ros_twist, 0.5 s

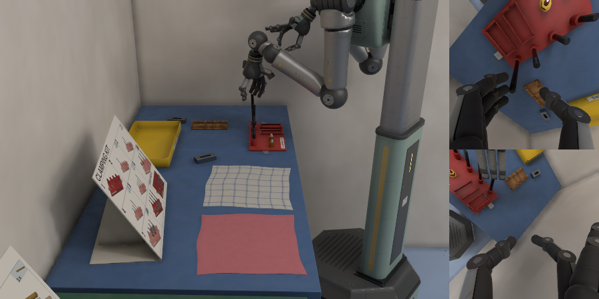R 429 5 1157, 50 33 -80, 86 -6 51, 24, tips 0 -22 145, 23 103 129, 0 20 147, -23 100 131. L 430 238 1005, 19 -5 -98, 4 100 -4, 50, tips 0 35 145, 23 -34 146, 0 -33 147, -23 -34 147. Base. Camera -770 1794 1699, 59 -68 -43, -76 -65 -2

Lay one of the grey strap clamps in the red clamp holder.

right_twist: {linear: {x: 0.000, y: 0.001, z: 0.000}, angular: {x: 0.00, y: 0.00, z: 0.00}}
right_gripper: {position: 0.025}
right_thumb: {thumb_x: 0.000, thumb_y: 0.000, thumb_z: 0.000}
right_index: {index_x: 0.000, index_y: 0.000, index_z: 0.000}
right_middle: {middle_x: 0.000, middle_y: 0.000, middle_z: 0.000}
right_ring: {ring_x: 0.000, ring_y: 0.000, ring_z: 0.000}
left_twist: {linear: {x: 0.028, y: 0.009, z: 0.057}, angular: {x: 0.00, y: -0.11, z: 0.07}}
left_gripper: {position: 0.060}
left_thumb: {thumb_x: 0.000, thumb_y: -0.001, thumb_z: 0.001}
left_index: {index_x: 0.000, index_y: 0.003, index_z: 0.000}
left_middle: {middle_x: 0.000, middle_y: -0.007, middle_z: 0.000}
left_ring: {ring_x: 0.000, ring_y: 0.001, ring_z: 0.000}
cmd_vel: {linear: {x: 0.000, y: 0.000}, angular: {z: 0.000}}
